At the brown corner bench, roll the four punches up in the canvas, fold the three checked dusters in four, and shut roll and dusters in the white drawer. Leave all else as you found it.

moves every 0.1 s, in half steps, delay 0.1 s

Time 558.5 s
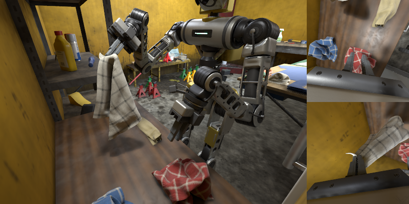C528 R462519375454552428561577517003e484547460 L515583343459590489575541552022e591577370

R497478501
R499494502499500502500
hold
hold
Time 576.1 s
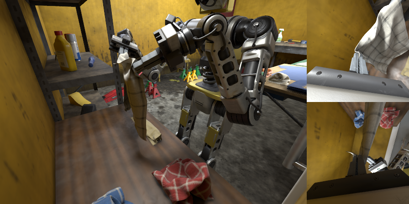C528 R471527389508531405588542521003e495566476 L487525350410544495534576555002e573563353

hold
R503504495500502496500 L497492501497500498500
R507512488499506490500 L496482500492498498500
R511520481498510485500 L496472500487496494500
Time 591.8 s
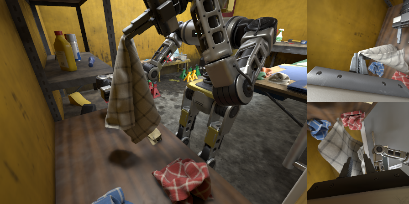C528 R477563373568510427573500568033e494559461 L483504350418550474542585532002e555540344

hold
hold
hold
R505502496
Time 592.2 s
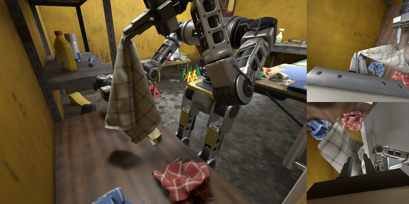C528 R477563373568510427573500568033e494559461 L483504350418550474542585532002e555540344

R510502492
R515502488
R518502485
R519504484
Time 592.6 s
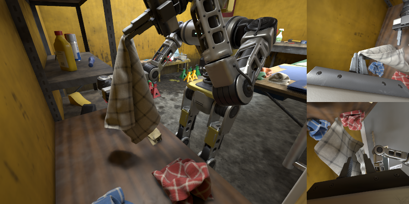C528 R480563371568510427573500568033e496560460 L483504350418550474542585532002e555540344

R519504484
R519504484
R519502484
R515502488
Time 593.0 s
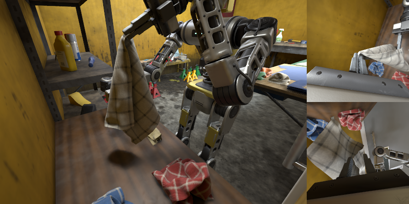C528 R484564368568510427573500568033e497560459 L483504350418550474542585532002e555540344

R511502490
hold
hold
hold
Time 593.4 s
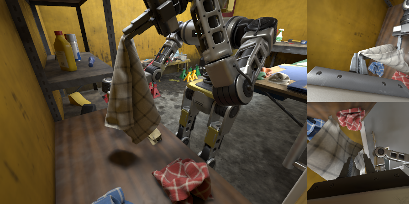C528 R486564366568510427573500568033e499561458 L483504350418550474542585532002e555540344

hold
hold
hold
hold
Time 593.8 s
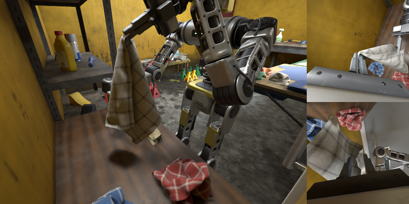C528 R486564366568510427573500568033e499561458 L483504350418550474542585532002e555540344

hold
R498500499500500500490
R498500499500500500479
R500500500
R502500501500500500489
hold
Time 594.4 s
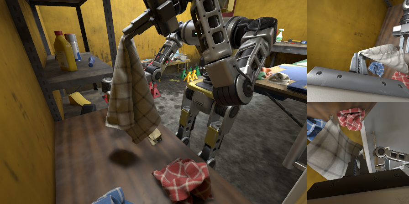C528 R486564366568510427573500568002e498561458 L483504350418550474542585532002e555540344

hold
hold
hold
hold
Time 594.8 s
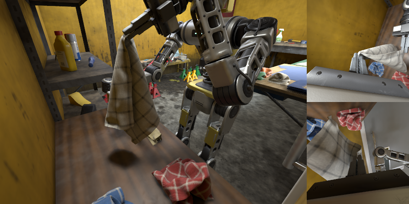C528 R486564366568510427573500568002e499561458 L483504350418550474542585532002e555540344

hold
hold
hold
hold
hold
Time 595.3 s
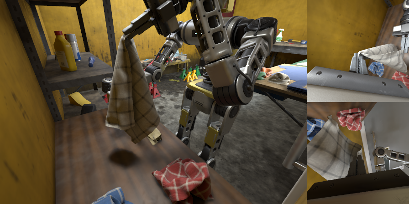C528 R486564366568510427573500568002e499561458 L483504350418550474542585532002e555540344

hold
R499498502
R494492510500504504500 L499500502499500502500
R487486518498510511500 L500500504
R480480530498516515500 L499500509500500504500
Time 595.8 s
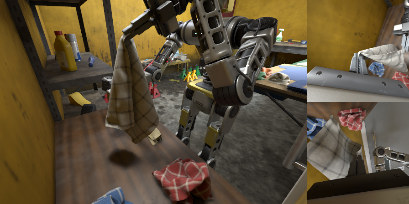C528 R484563368564513425576504565002e499563461 L483504350417550473541586531002e555541344

R476472539497520520500 L499500509500500504500
R475470541498522522500 L499502509500500504500
R473472540498524522500 L499504509498500503500
R473472540498524522500 L499504509498500503500
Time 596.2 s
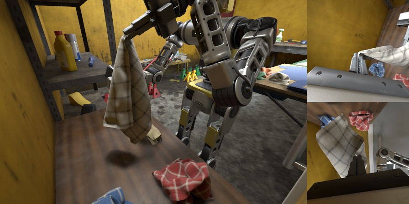C528 R479557377548521415584517552002e501568472 L483505352416547473539587531002e555542345

R474472538498522522500 L498504511500500504500
R475474537496522521500 L500504512500500504500
R475476537496524521500 L501506510498500503500
R475476537499524521500 L501506510497500505500
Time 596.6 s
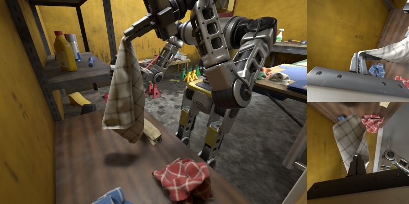C528 R473551385528526407588533536002e502571481 L482506355414544473536588530002e556544346

R478476536499524521500 L498506511
R477476533498522522500 L500506512500500504500
R477478533500522523500 L500508512500500504500
R479482534505522522500 L501510510
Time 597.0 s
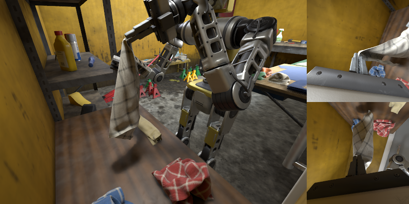C528 R469546392510528404586545522002e503573487 L482507357413541472533590529002e556546347

R479482534510520522500 L500510512497498501500
R480482532511518523500 L500512512
R480482532511520523500e493494515 L502514513497500498500
R482482533513520522500e494494513 L502514513
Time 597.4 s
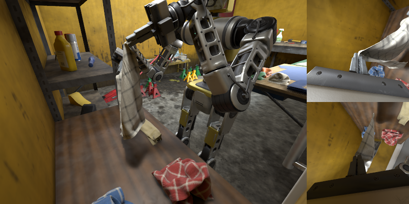C528 R464542400487535407579560512002e502572493 L482510360413540471533590528002e557549348

R482482533513520522500e490492513 L502516513498498499500
R483484532513520522500 L501520514498498499500
R481486531513520522500 L502522513
R482486529514518523500 L502522513497500501500
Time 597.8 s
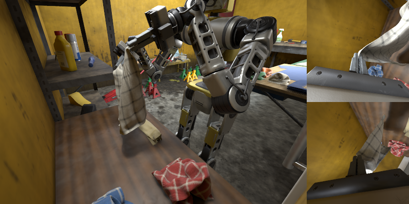C528 R460538407469540414571570507002e500571496 L483513362414541469533590527002e558550349

R484486530514518523500 L501522514496500500500
R485490528513520522500 L501526514e511508502
R484492526513520522500 L501526514498498499500
R484496523517518522500 L502530513498498496500
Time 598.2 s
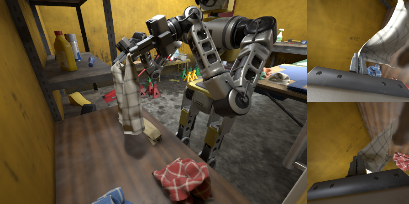C528 R456536414448541425557582506002e498569499 L483519366414540468533591525002e561554351

R485500524521514520500 L502534515498498496500
R486504522524512515500 L502538515500498496500
R486506522527512514500 L501544517501498494500
R487508520528512512500e482486491 L501550517500496493500e514518508
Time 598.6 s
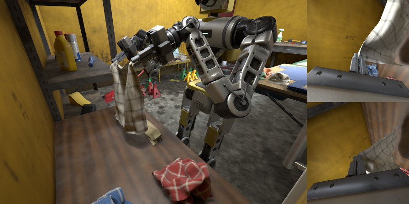C528 R453536418437545437548587514002e495567499 L483526369416543467536590525002e562557352

R489508519526512511500 L502552515499496495500
R492508514522510511500 L502544513499498495500
R494506510516506508500 L501532510
L501516505
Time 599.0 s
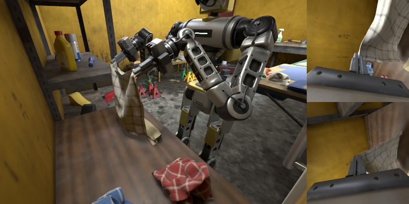C528 R451538422428549451542587526002e491564498 L484537372419546464539588525002e565561355

R499500502502502501500 L502506501
hold
hold
hold
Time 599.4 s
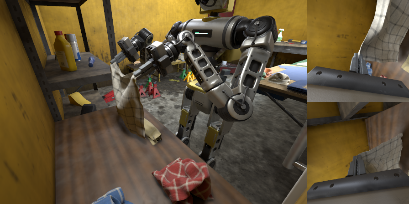C528 R451538423427550453542587527002e490563498 L484538372419546464539588525002e567562355

hold
hold
hold
hold
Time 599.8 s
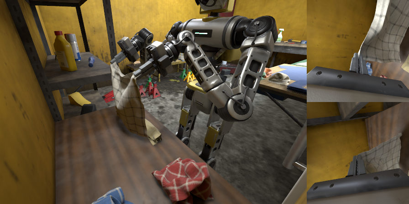C528 R451538422427550453542587527002e490563498 L484538372419546464539588525002e567562355

hold
hold
hold
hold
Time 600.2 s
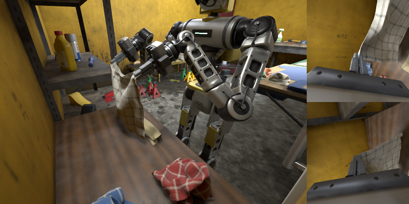C528 R451538422427550453542587527002e490563498 L484538372419546464539588525002e567562355

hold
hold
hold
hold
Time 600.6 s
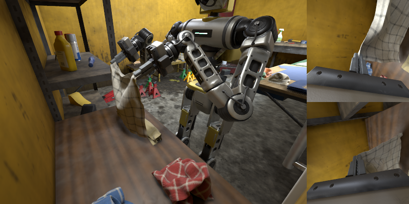C528 R451538422427550453542587527002e491563498 L484538372419546464539588525002e567562355

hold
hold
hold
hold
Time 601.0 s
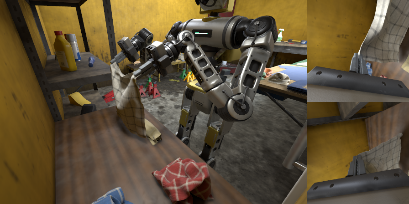C528 R451538422427550453542587527002e490563498 L484538372419546464539588525002e567562355

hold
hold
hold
R502502501 L502500497501498498500
L504502493
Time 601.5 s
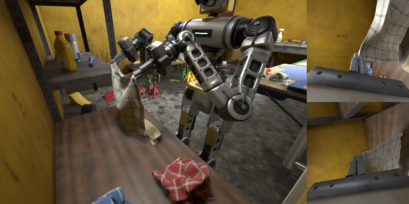C528 R451538422427550453542587527002e490563498 L484538372419546464539588525002e567562355

R501502498 L505502491499498497500
R501504498 L508502491499498497500
R502504501 L508502491
R502502501502498501500 L507502493501498498500
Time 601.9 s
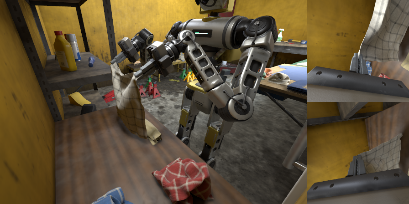C528 R451539422427550453542587527002e491563498 L485538371420548463541588526002e567562355

R502502501 L507502493
L506502490501498498500
R502502501 L506502490499496497500
R502502501 L508502491
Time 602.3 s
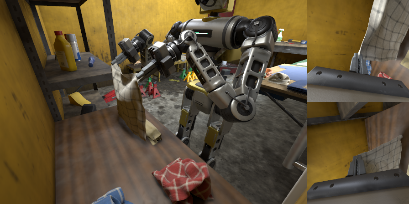C528 R451539423428550452541587528002e491564499 L487539369421549463541587527002e568562354

R502504501 L508502491e506496490
L506502490501498498500e506496490
R500502500 L504502493
L504502498
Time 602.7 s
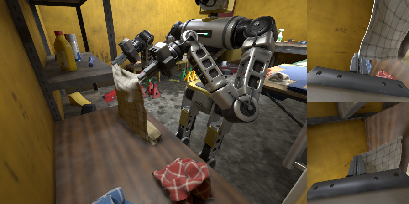C528 R452540423428550452541587528002e492564499 L488539366423550461542586528002e570561353

hold
hold
hold
hold
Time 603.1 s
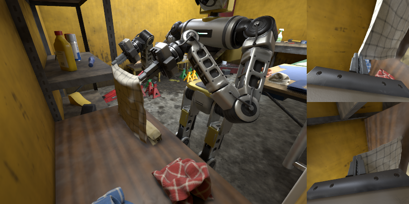C528 R452540423428550452541587528002e492564500 L489540366423550461542586528002e570562352

hold
hold
hold
hold
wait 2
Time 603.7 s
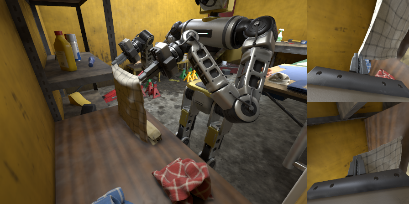C528 R452540423428550452541587528002e492564500 L489540366423550461542586528002e570562353

hold
R499508502501500498500 L499506497499498497500
R499516502502502497500 L499514497500498496500
R496522502504502493500 L499524497501498494500
R495528501505500491500 L499530495502498492500
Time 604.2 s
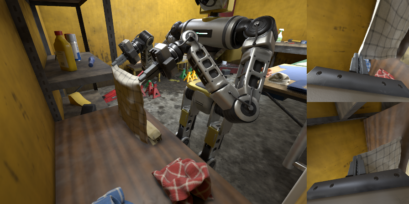C528 R452542423428552454543586528002e492564500 L489542366424552460543585529002e571562353

R490532496505500491500 L493532493504498490500
R488534493505500491500 L487534490504498490500
R483534490505500491500 L482534487504498490500
R478534486505500491500 L479534485504498490500e497498498
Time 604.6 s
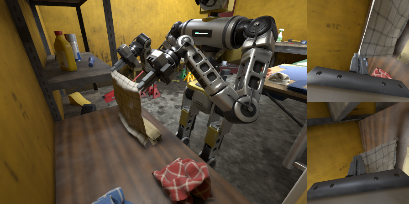C528 R450548422431558455548582531002e493565500 L487548364428557460548582531002e571563354

R473532483504500493500 L473534483504498490500e493496496
R472532481504500493500 L472534481504498490500
R472532481505500491500 L472534481504498490500
R471534482507500493500 L474532482502498492500
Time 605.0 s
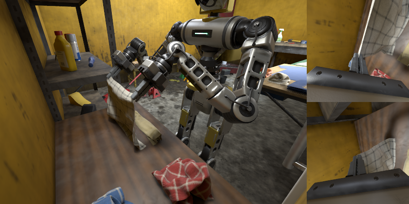C528 R444556419435563458553578534002e492565498 L481556361433563461553577534002e570563354

R473534483506500494500 L473532483502498492500
R474532484504500493500 L474532484504500493500
R476530485504500493500 L477530484503500495500
R476530485503500495500 L477530484503498495500
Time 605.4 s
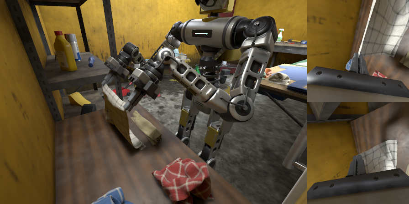C528 R437564415439569461558572538002e491564494 L475564356438569462558573537002e567562355

R475530483503500495500 L475530483503498495500
R474532484504500493500 L474532484502500492500
R474532484503500495500 L475532483502500492500e487490499
R474530484503500495500 L475530483503498495500
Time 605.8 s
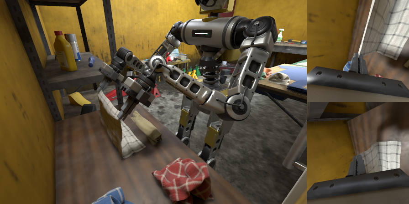C528 R432571411442573463561569539002e490563490 L469571353442573463561569539002e564561356

R475530483503500495500 L475530483503498495500
R476528485503500495500 L476530485503500495500
R481524489503500495500 L480522487502500497500
R486516492502500497500 L487516490502500497500
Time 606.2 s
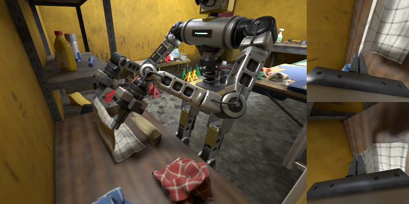C528 R426577407445576464564565541002e488562486 L464577349445576464564565541002e561560357

R493508496 L494508494
hold
R500500500
hold
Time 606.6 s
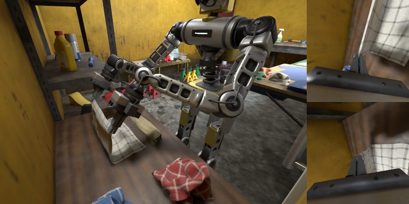C528 R425579406446576465564564541002e488561485 L463579348446577465564564542002e560559358

hold
R497502498501500498500 L497502498
R491504495 L491504495501498498500
R485506491503500499500 L485506491
R481506489504500498500 L481506489501500498500
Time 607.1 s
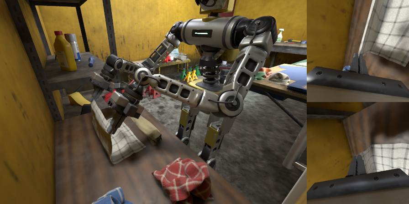C528 R424580406447577465565564542002e487560483 L461579347447577465564564542002e558559358

R481506489 L481506489502500497500
R481506489501500498500 L483506490502500497500
R485504491501500498500 L486506492
R491504492 L490506494501500498500
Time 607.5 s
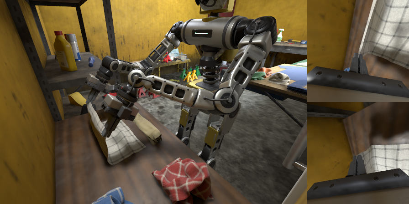C528 R419581403448578466566562543002e486558479 L457581345448578466566562543002e555556359

R496502495
R498500499
L500498500
hold
